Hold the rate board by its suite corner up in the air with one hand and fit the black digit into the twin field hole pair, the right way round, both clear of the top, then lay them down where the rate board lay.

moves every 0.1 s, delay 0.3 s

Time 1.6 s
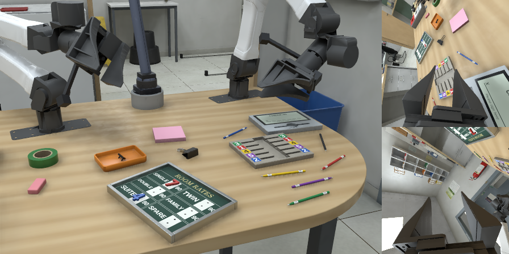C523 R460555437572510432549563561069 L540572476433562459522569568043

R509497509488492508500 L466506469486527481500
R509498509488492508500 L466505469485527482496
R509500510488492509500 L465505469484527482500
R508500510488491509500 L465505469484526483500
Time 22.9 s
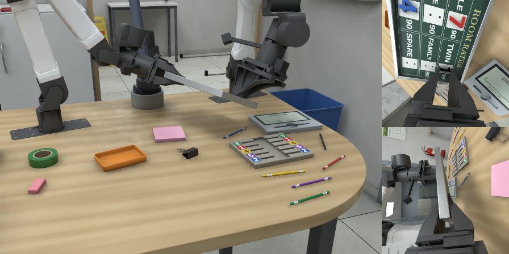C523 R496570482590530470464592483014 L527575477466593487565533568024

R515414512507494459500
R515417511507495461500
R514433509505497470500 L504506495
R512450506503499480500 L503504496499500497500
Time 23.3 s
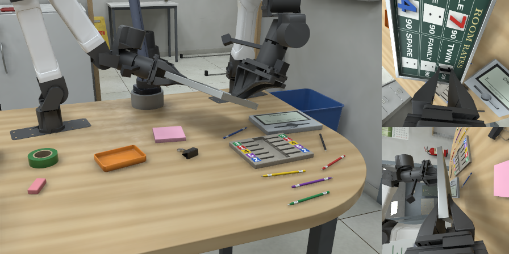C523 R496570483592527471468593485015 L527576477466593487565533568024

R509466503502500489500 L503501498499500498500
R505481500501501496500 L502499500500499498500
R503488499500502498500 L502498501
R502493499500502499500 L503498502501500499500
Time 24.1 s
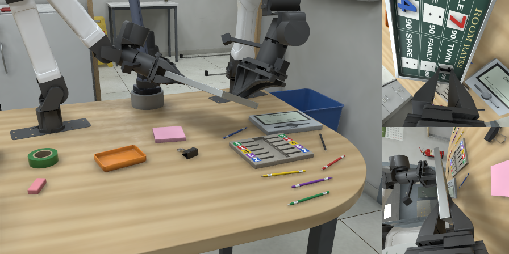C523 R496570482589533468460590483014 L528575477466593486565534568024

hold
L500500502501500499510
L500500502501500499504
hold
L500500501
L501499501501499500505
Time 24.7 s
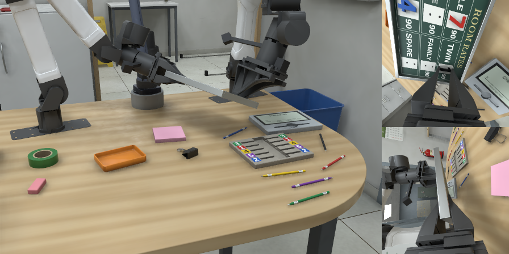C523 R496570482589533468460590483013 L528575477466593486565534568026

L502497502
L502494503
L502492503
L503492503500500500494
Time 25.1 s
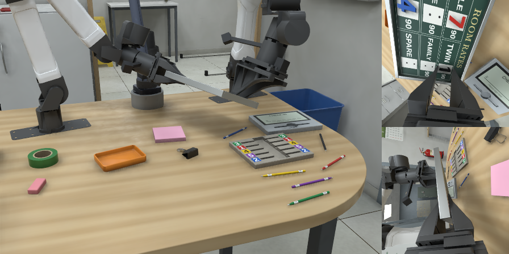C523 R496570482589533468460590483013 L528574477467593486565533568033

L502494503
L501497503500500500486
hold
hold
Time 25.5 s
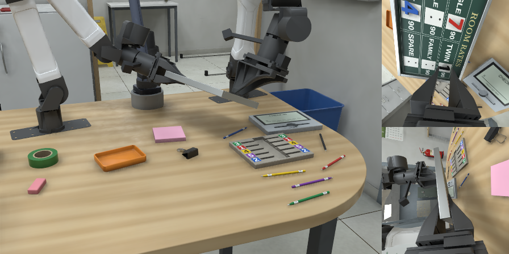C523 R496570482589533468460590483013 L529572478467593487565533569028

hold
L501500501500501500487
hold
L500502501
L499504500500500500500
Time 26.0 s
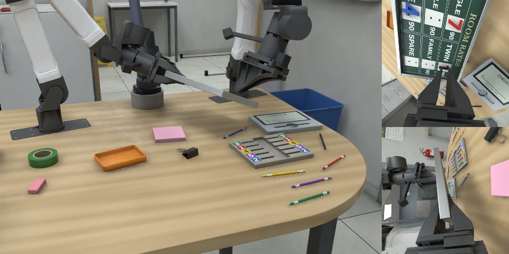C523 R496570482589533468460590483013 L529572478467593486565533569014

L498506499
L498507499
R503487501501500494500 L499507498
R506478503502499488500 L500506497500500499500
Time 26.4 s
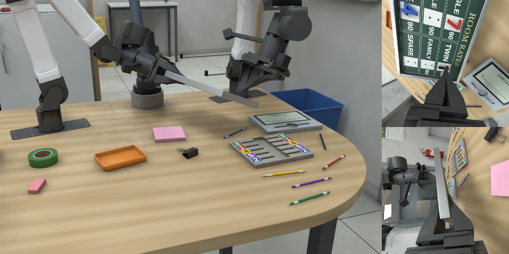C523 R496570482589533468460590483013 L529572478467593487565533568000

R509468505503498482500 L500506496
R513457507505497476500 L502507495499500498500
R515446509506496470500 L503508494
R516435511507495465500 L503509493498500497500
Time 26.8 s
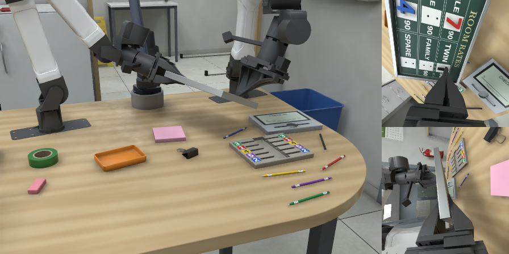C523 R496570482589533468460590483013 L528574478467593487565533568000

R516425512507494461500 L503510492
R515414514509493456500 L504510491497500496500
R515409514509493454500 L504510491
R514408514
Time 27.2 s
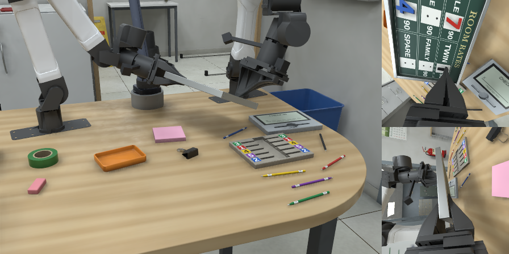C523 R496570482591529470465592483014 L528575478467593488565532569000

R514418512509495462500 L504507491
R513437508507497473500 L503504493497500497500
R511455505505500483500 L503501495498499498500
R507473501503502491500 L503498496498499499500
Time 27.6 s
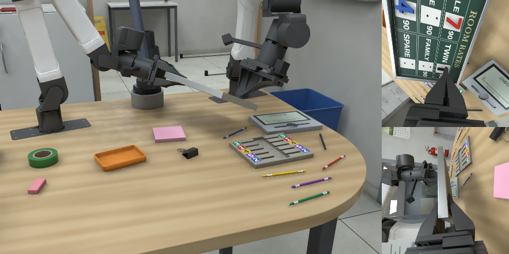C523 R496570483592526471468593482016 L528576478467594488565532569000

R505484499503503496500 L503496498
R503491499502502498500 L503494499
R502493499502502497500 L502494500499500499500
hold
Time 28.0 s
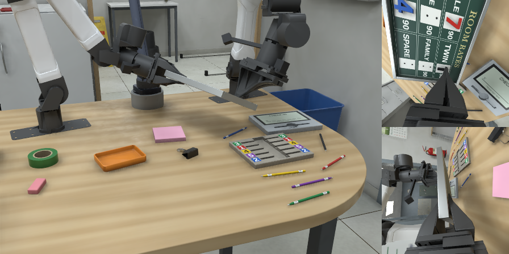C523 R496569482590530469463591481015 L528575478466593487565533569000

R502492500501501496500
hold
hold
hold
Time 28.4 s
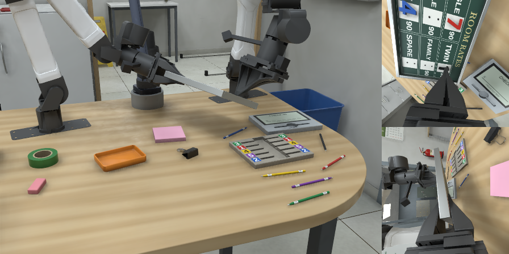C523 R496570482589533468460590482013 L528573478466593486565533569000

L501492501499502499500
L500485502497505499510
L497481502494509499507
L492480501491513498508
R503492498 L487481499488518498500
R503493497502501496500 L484482497486521498506
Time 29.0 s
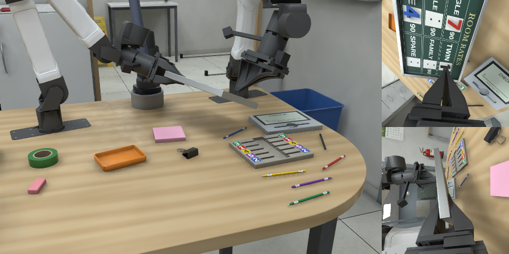C523 R496570482589533468460590482013 L528570478466593485567535565010

R504494494503501496500 L484484496485524498500
R504495488505502496500 L484486495483525499506
R504497481507502496500 L485490495483525499500
R504499475508502495500 L485493494482525499506
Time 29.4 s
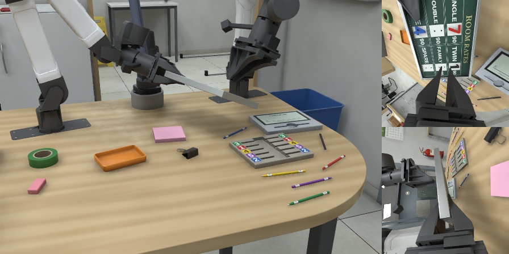C523 R496570481589533468460590483013 L523563478465591479581541542016

R504500470509502495500 L485497494482525498500
R504499467510503494500 L484499494482526498503
R503497465510503493500 L484501494483526498500
R501496465510502492500 L483503494483525498500
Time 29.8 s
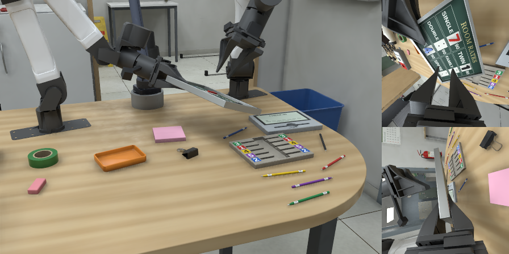C523 R497572474588536469460591491013 L518560476459587472590544504028

R499495465509502491500 L481504495483525498500
R497494466509502491500 L478505495482526499500
R495492466508502490500 L476507495482526499500
R496491468507502490500 L476507495484524499500
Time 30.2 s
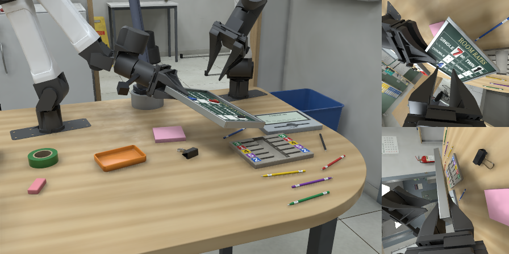C523 R497575461588538471462592505013 L512561474452582468586538466031

R498489478504501492500 L483504497489516499500
L491501498
hold
hold
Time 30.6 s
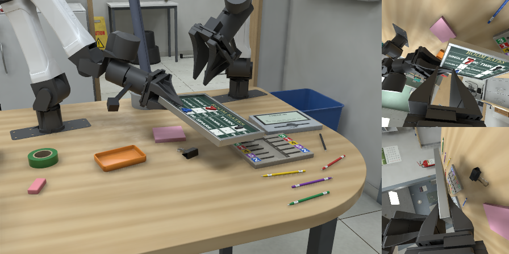C523 R494577449589537472467593517013 L504564472443576468571525434031

L499500500
hold
hold
hold
L500507501498501502500
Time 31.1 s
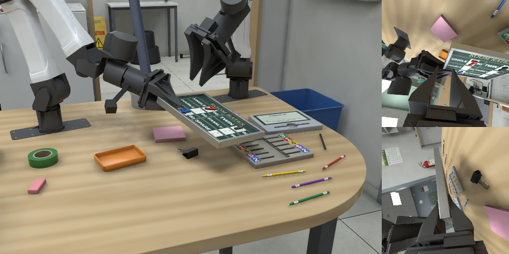C523 R493577448589536473468593518013 L503564472443576468569524432031

L500514502498500503500
L500516502
L499515501498500502500
L499511501499500502500
L498508501
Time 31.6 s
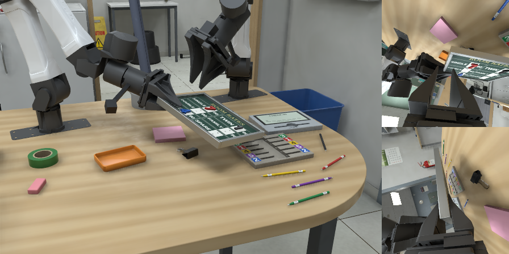C523 R493577448589536473468593518013 L503567473442574468569524431031

hold
L499501500
hold
L499499500500500501496
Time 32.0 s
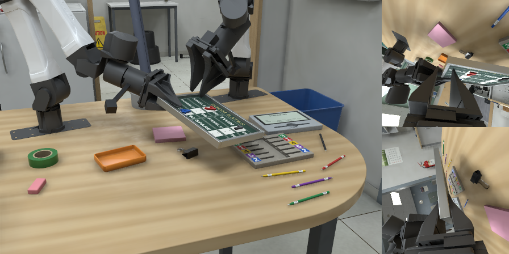C523 R493577448589536473468593518013 L503572473441573467568524431031

L499500500
hold
hold
L499499500500500501486
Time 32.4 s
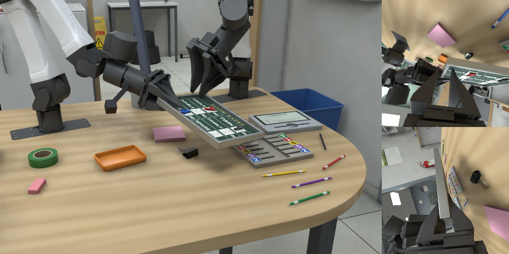C523 R493577448589536473468593518013 L503572473441573467569524431027

hold
L499500500500500501487
hold
L498499500
hold
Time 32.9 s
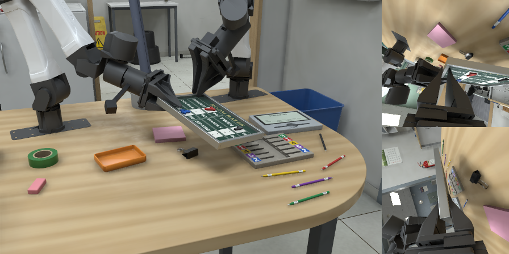C523 R493577448589537473467593518013 L503572473440573467568524431013

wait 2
R503490499499500495511 L499498500499500501500
R502493500499500497535 L498496500
R500494501499500498500 L498495499498500501500
R495496502500500499512 L499494497
R488494504500500500500
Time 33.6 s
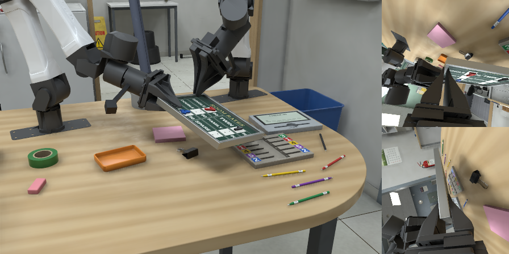C523 R493577448589536473468593518020 L503572473441573467569524431006

R481492506501500501505 L499496497497501501500
R475490507 L499495496
R472491508501500502505
R470493510
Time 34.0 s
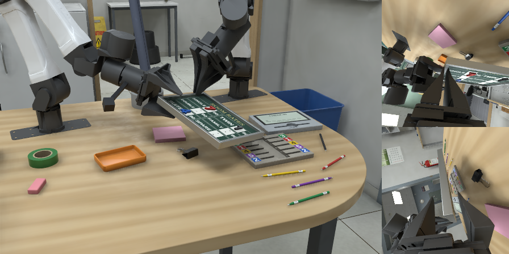C523 R492575448590535473469593517055 L503572474441573467569525432006

R471495510
R479499507
hold
R496502501
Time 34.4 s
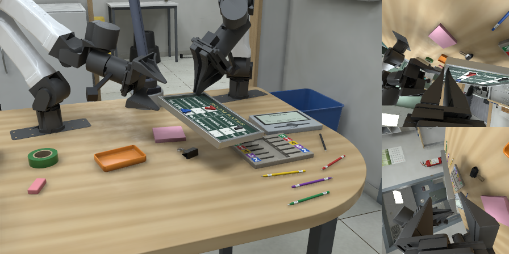C523 R482570451590535473469593517065 L503572474441573467569525432006

hold
R498503500501501501500 L498497493
R497497500500501499500 L494500480495502497500
R496491500499501496500 L489505464494502492500
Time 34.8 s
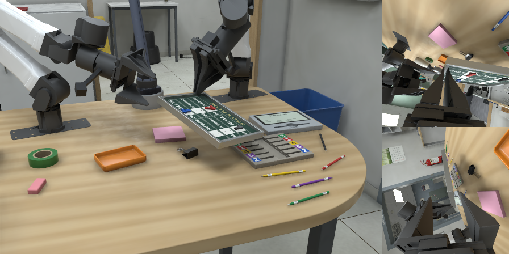C523 R477569453590535473468593517065 L503572474441573467569525432006

R495487501498501495500 L485508454494502490500
R495486501498501495500 L482510452494503490500
R495486500498501495500 L480512452494503491500
R495487500499500495500 L481513453494503492500
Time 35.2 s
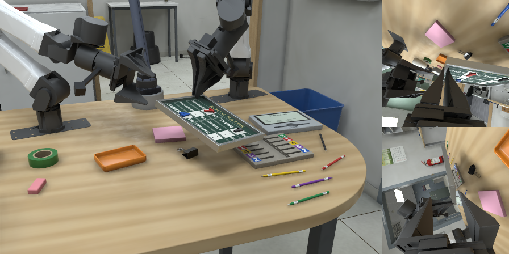C523 R477568453590534473470594517065 L502573471442575467569523431006

R495488500498500496500 L481514453494503493500
R496490501498500497500 L480514454495502494500
R497491501498501497500 L481515456496502495500
R497493500499501498500 L482515459496502496500
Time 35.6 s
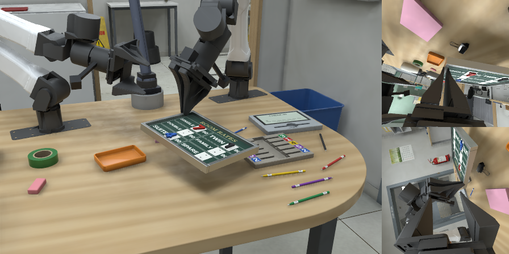C523 R475561453593525472478596515065 L495578453452581465570511429006

R498496500 L485515465496502497500
L487515469496501497500
R499499499 L489514473
L491513476
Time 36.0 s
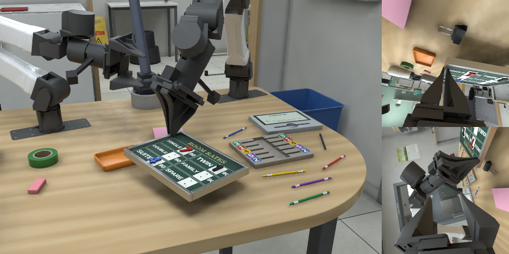C523 R474558454594520472483598513065 L488585438457583464569505428006

R500500500500500500500 L494512482497501499500
L496511486
L497511490
L498510491
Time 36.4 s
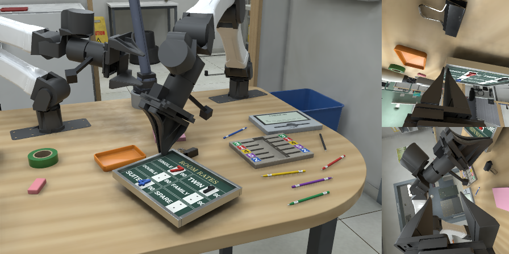C523 R474557454594520471483598513065 L484591430459584464569502428006

hold
L499504496
hold
hold
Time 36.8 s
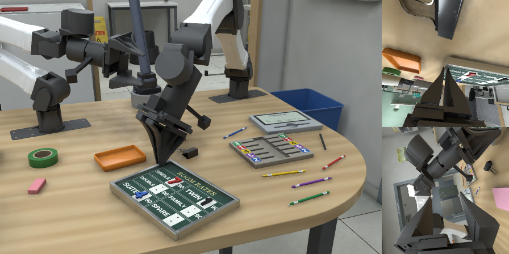C523 R474557454594520471483598513065 L483595427460584463569501428006

L499501497498501500510
L499501497498501500509
hold
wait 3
L500498497499501499514
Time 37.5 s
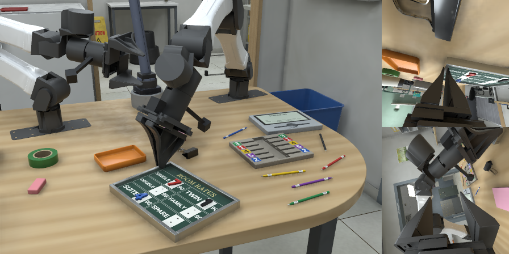C523 R474557454594520471483598513065 L483596427460583463569501428008

L500494497
L502487499499500500507
L505482504
L509473509499500499509
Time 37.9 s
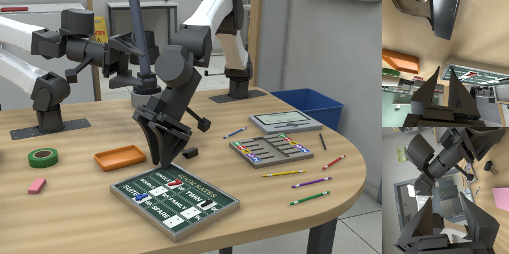C523 R474557454594520471483598513065 L483595426460583462569500427029

L515466513
L522463518500500500509
L528460523
L530459526501501500509
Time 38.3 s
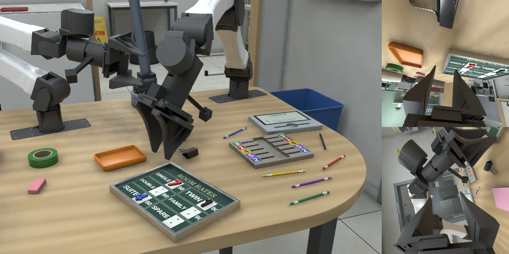C523 R474557454594520471483598513065 L485588428460583461569500427042

L531458528
L525467524
L514482515
hold
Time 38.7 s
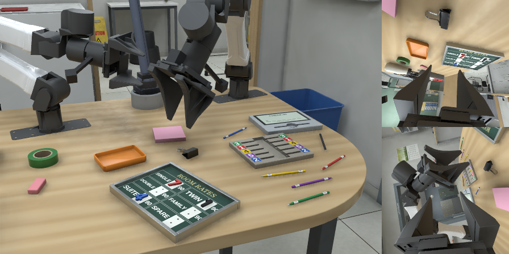C523 R474557454594520471483598513065 L495573436460583461569500427060

hold
hold
hold
hold
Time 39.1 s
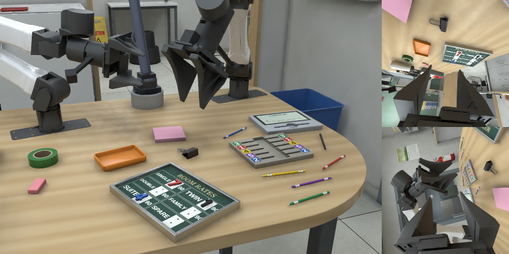C523 R474557454594520471483598513065 L500566441460583462569500427060

hold
hold
hold
hold
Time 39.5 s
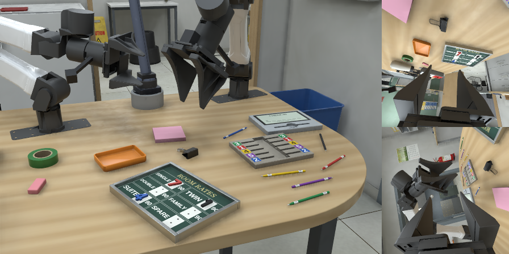C523 R474557454594520471483598513065 L500566441460583462569500427060

hold
hold
hold
hold
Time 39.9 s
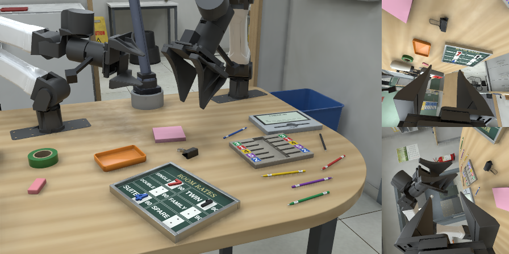C523 R474557454594520471483598513065 L500566441460583462569500427060

done
